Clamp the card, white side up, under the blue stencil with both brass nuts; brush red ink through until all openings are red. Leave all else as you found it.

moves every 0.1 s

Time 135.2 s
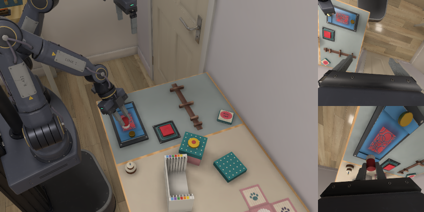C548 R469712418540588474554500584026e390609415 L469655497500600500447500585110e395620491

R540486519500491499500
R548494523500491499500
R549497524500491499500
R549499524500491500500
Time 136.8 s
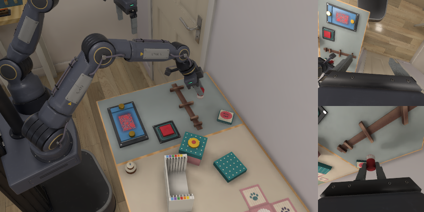C548 R550711457547588495509500600026e452634428 L469655497500600500447500585110e395620491

R545507524501491499500
R533518517501491499500
R520527511500492500500
R508525506500494500500
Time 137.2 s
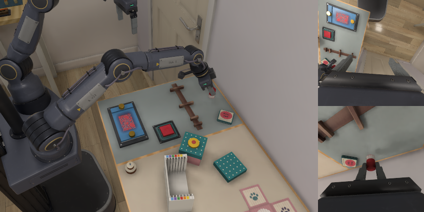C548 R563719463547588501497500600026e465650429 L469655497500600500447500585110e395620491

R502517503
R499508500
hold
R498499500
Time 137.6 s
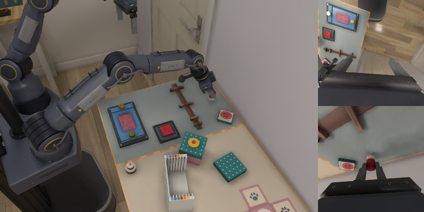C548 R563723463548588502496500600026e466652429 L469655497500600500447500585110e395620491

hold
hold
R499501500
R499505500
R499507500500500499500
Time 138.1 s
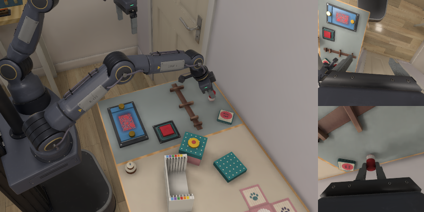C548 R563723463548588502496500600026e466653430 L469655497500600500447500585110e395620491

R498507499
hold
hold
hold
